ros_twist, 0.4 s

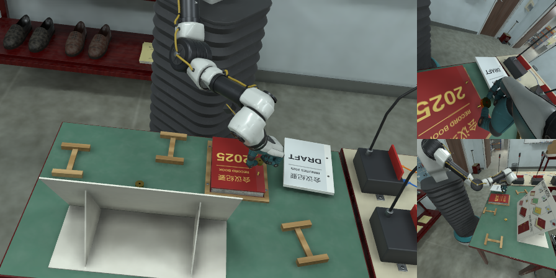R 484 -333 69, -4 -1 -100, 30 95 -2, 10, tips 17 29 106, 18 64 107, 6 45 64, -10 42 57, -22 41 52. Base. Camera 942 -1207 991, -45 60 -66, 74 67 11

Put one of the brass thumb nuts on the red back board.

twist: {linear: {x: 0.005, y: 0.010, z: -0.005}, angular: {x: 0.02, y: -0.07, z: 0.09}}
gripper: {position: 0.007}
thumb: {thumb_x: 0.000, thumb_y: 0.000, thumb_z: 0.000}
index: {index_x: 0.000, index_y: 0.000, index_z: 0.000}
middle: {middle_x: 0.000, middle_y: 0.000, middle_z: 0.000}
ring: {ring_x: 0.000, ring_y: 0.000, ring_z: 0.000}
little: {little_x: 0.000, little_y: 0.000, little_z: 0.000}
cmd_vel: {linear: {x: 0.000, y: 0.000}, angular: {z: 0.000}}
